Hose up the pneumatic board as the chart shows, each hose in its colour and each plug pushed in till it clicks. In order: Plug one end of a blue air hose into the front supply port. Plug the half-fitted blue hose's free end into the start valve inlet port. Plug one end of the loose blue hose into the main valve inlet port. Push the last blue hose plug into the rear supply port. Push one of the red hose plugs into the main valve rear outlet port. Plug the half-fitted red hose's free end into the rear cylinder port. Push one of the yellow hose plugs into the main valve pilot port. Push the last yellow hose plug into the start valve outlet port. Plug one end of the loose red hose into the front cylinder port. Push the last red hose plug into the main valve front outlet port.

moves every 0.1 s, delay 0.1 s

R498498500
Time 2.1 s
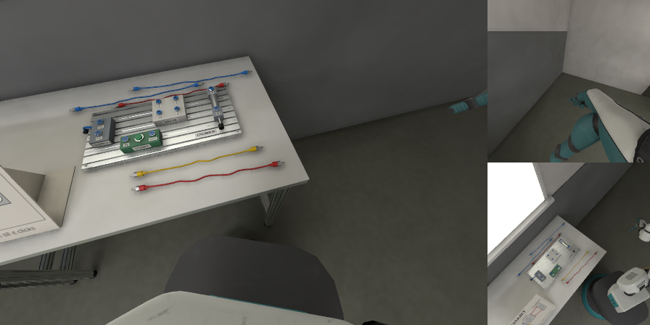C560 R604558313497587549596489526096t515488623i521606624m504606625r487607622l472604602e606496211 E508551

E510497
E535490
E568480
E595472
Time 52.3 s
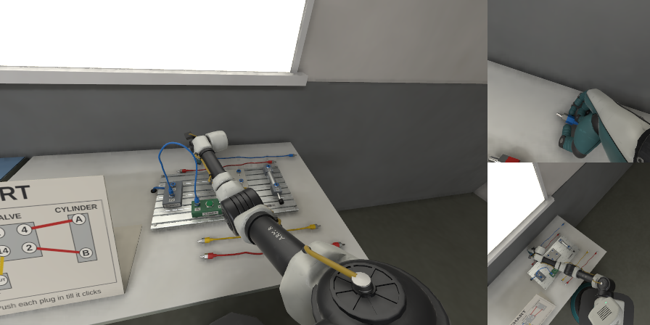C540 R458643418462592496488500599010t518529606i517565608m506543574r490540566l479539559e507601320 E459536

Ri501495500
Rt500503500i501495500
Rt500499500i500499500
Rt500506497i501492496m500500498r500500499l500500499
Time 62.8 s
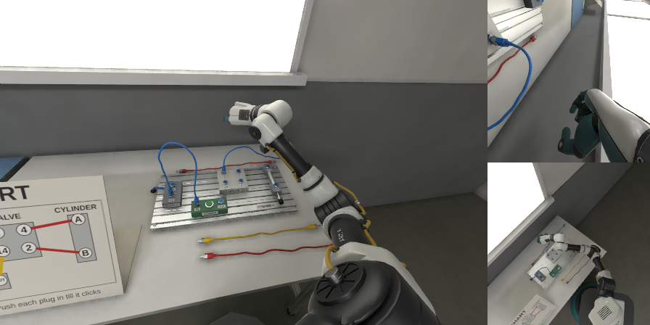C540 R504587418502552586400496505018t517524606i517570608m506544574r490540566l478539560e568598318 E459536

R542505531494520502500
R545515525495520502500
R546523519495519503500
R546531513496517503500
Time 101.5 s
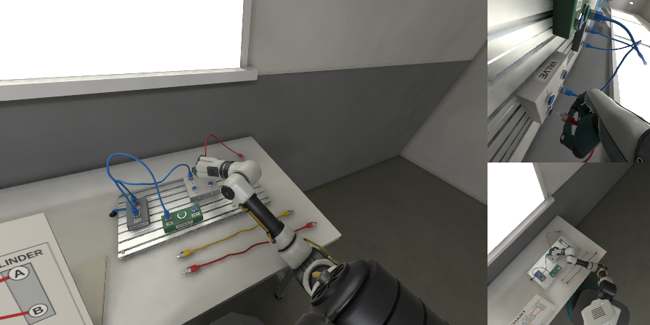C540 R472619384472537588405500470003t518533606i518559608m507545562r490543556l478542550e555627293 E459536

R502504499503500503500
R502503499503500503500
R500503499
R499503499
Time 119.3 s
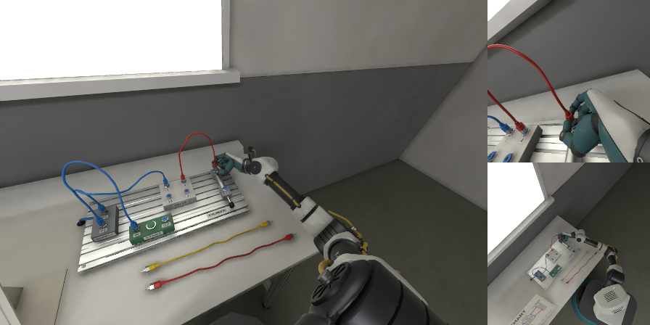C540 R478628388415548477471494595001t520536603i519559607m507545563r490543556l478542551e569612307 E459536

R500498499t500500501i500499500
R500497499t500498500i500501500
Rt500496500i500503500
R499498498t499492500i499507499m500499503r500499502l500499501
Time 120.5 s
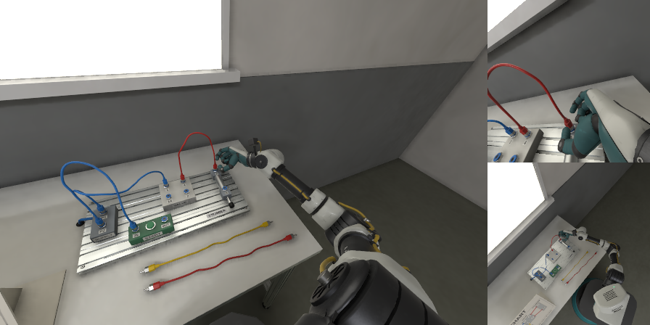C540 R483619387417550476469495595017t517524606i517570607m506543574r490540565l479539559e577603308 E459536

R493467461511490490500
R490479457511488490500
R489491459509488491500
R490503462508489492500
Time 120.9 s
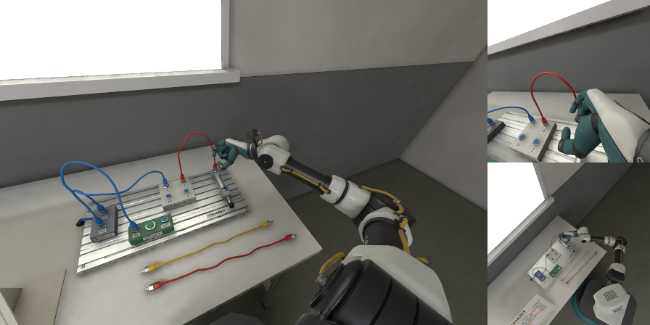C540 R482607376426562475459488590018t517524607i517570607m506543574r490540566l479539559e588588310 E459536

R491510465507490493500
R492513472505492494500
R494512480504493495500
R496507489
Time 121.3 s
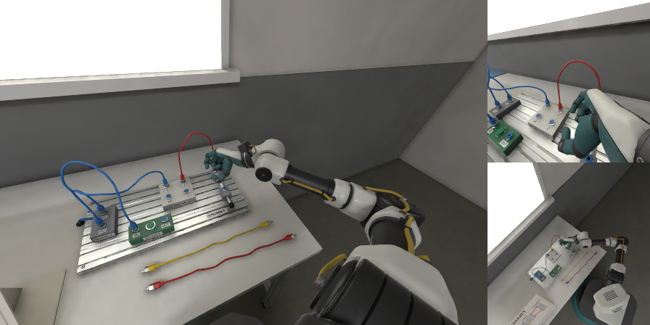C540 R479611361438573472444484581018t517524607i517570607m506543574r490540566l479539559e589588309 E459536

hold
R499499498
hold
hold
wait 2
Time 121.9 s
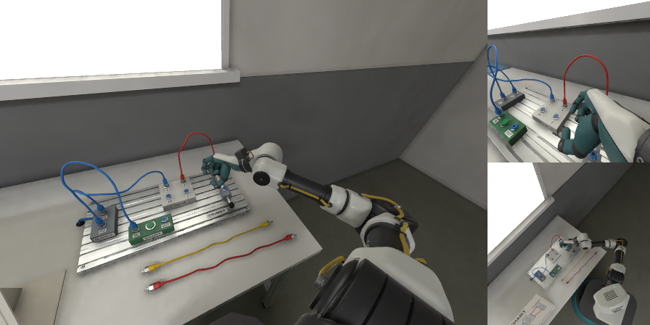C540 R478613358441575471440484578018t517524607i517570607m506543574r490540566l479539559e588591308 E459536

R499499499
hold
R499499499
R499499499
hold
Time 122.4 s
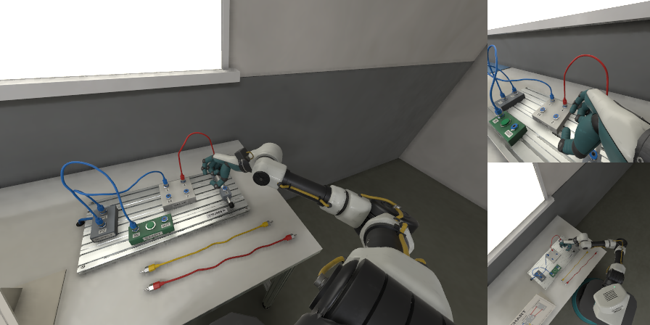C540 R478613358441575471440484578018t517524607i517570607m506543574r490540566l479539559e588592308 E459536

hold
B499502499
B497509496
B494518491
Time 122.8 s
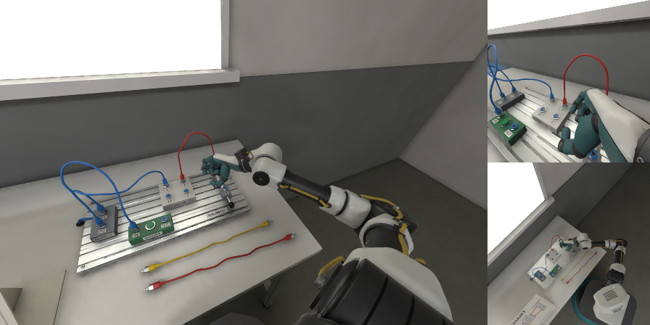C541 R478613358441575471440484579018t517524607i517570607m506543574r490540566l479539559e587592307 E459536

B492527486
B489536483
B486543479
B485549476
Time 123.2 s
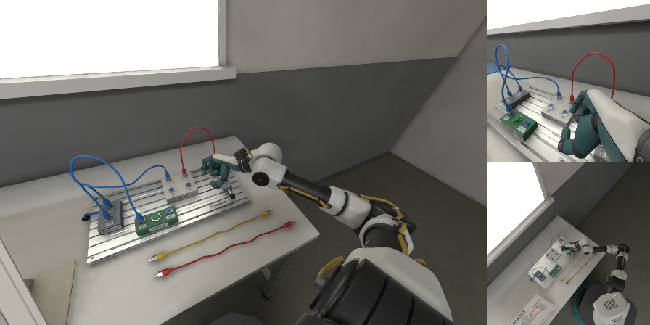C541 R477613357441575471440484578018t517524607i517570607m506543574r490540566l479539559e587592306 E459536

B484554473
B483557472
B482560471
B482560471
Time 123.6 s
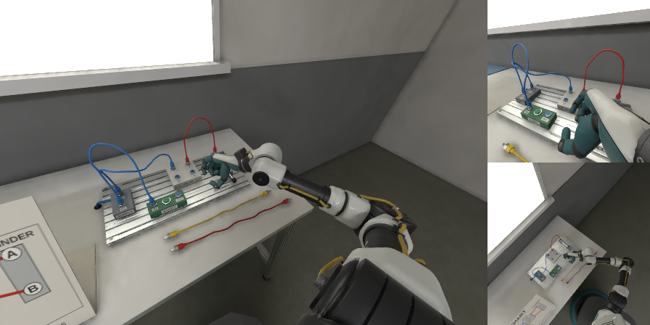C540 R477613358441575471440484579018t517524607i517570607m506543574r490540566l479539559e588593311 E459536

B482559471
B483555473
B484550475
B486545478
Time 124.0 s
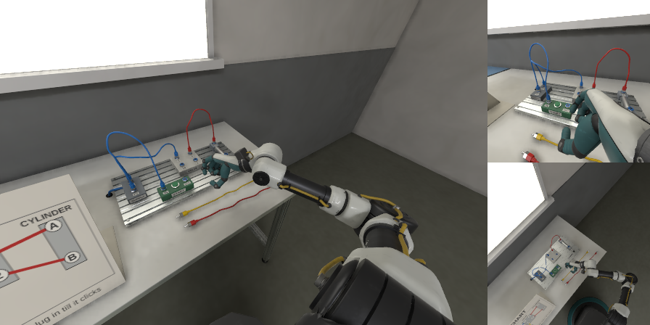C540 R478613358441575471440483578018t517524607i517570607m506543574r490540566l479539559e588592312 E459536

B489537482
B491530485
B493520490
B496510495
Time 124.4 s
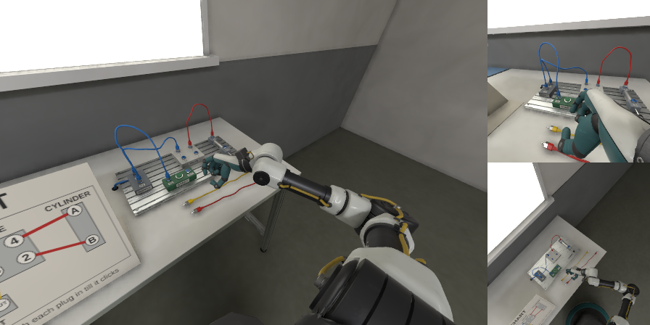C540 R478613359441575471440483578018t517524607i517570607m506543574r490540566l479539559e589592310 E459536

hold
hold
hold
hold
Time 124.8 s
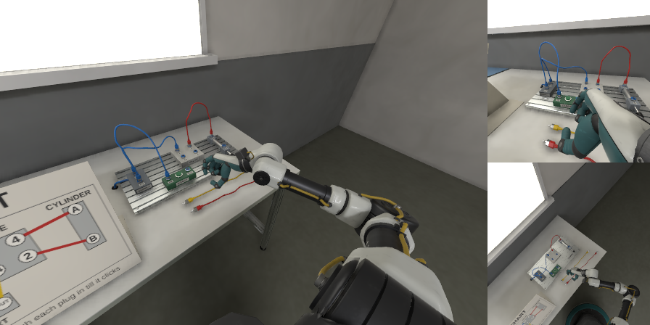C540 R478613358441575471440484579018t517524607i517570607m506543574r490540566l479539559e588592307 E459536

hold
hold
hold
hold
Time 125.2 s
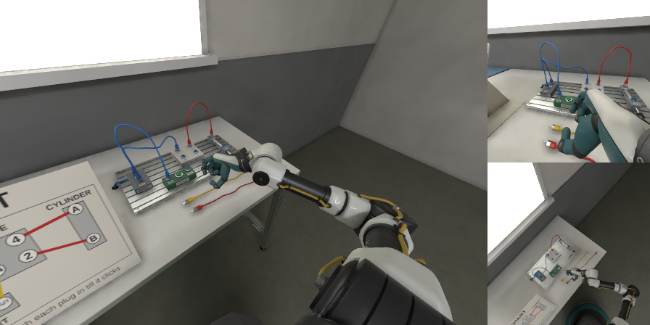C540 R478613358441575471440483578018t517524607i517570607m506543574r490540566l479539559e587592308 E459536

R492503499501500496500
R485507498502500492500
R478511497502500489500
R476515498503500487500
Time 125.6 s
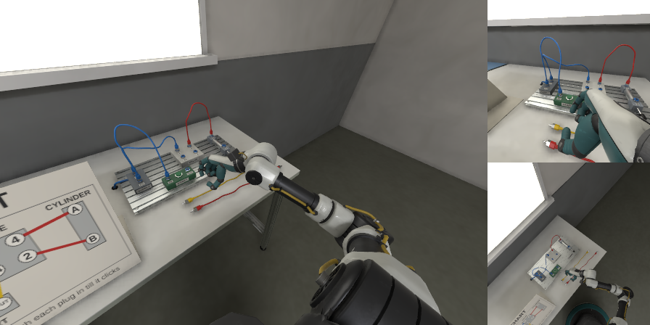C540 R474615358446579472439486578018t517524607i517570607m506543574r490540566l479539559e579603306 E459536

R475517498503499487500
R476518497503499488500
R479519497502500489500
R481520497502500490500
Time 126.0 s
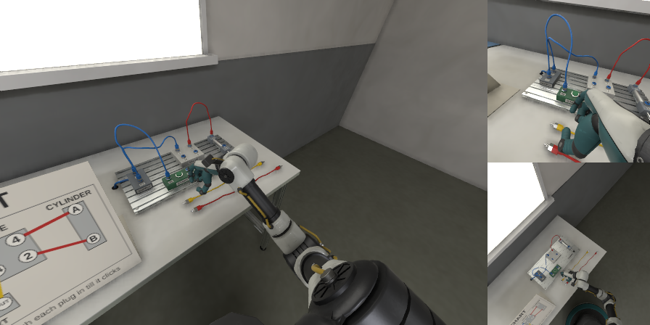C540 R466623358460588474437494577018t517524607i517570607m506543574r490540566l479539559e550623301 E459536

R486519497502500492500
R490518498501500494500
R495515498501500496500
R498512499
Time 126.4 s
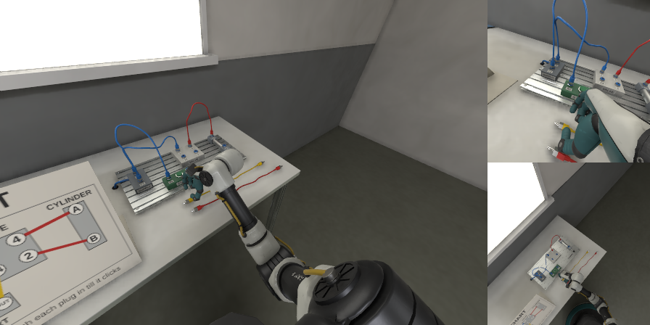C540 R461632357469592475437500577018t517524607i517570607m506543574r490540566l479539559e532629295 E459536

R500507499
hold
hold
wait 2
R500504498t500504500i500497501
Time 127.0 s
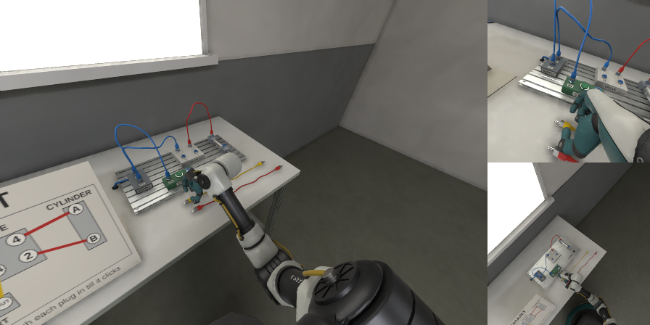C540 R461635357470592476437500577018t517524607i517570607m506543574r490540566l479539559e531630293 E459536

R500510498t501505500i501495501
R500513498t500502500i500499500
R500510499t501505498i501495497m500500499r500500499l500500499
R500509499t500501500i500498500m500501500r501500500l500501500
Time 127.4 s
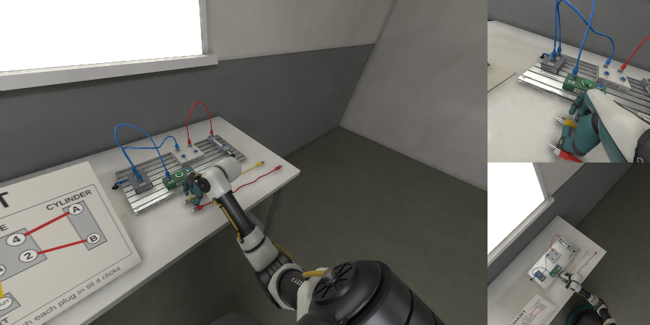C540 R461639357470592476437500577012t517528607i517567608m506543574r490540566l479539559e531630292 E459536

R500507499t500504498i501493498m500500499r500500499l500500499
R500507498t501510496i502487495m500500497r500500497l500501498
R500507498t500498501i500501501m500500501r499500500l500500501
Rt500496502i499505502r500500501
